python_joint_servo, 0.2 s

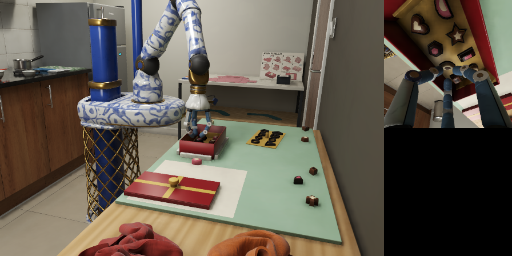R joints 14 31 -29 118 20 31 6, 378 -271 70, 1 -10 -100, 48 -88 9, 23, tips 0 -19 146, 17 10 146, -17 10 147. Torso joints 506. Base. Camera 670 -1344 424, -27 92 -29, 96 28 2
arm.servo_j([0.250, 0.535, -0.498, 2.066, 0.347, 0.549, 0.104])
arm.gripper.move(0.023)
arm.move_thumb(0.000, -0.019, 0.146)
arm.move_index(0.017, 0.010, 0.146)
arm.move_middle(-0.017, 0.010, 0.147)
torso.move(0.506)
base.move(0.000, 0.000, 0.000)

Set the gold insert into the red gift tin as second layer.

arm.servo_j([0.305, 0.510, -0.444, 2.046, 0.290, 0.589, -0.066])
arm.move_middle(-0.018, 0.010, 0.147)
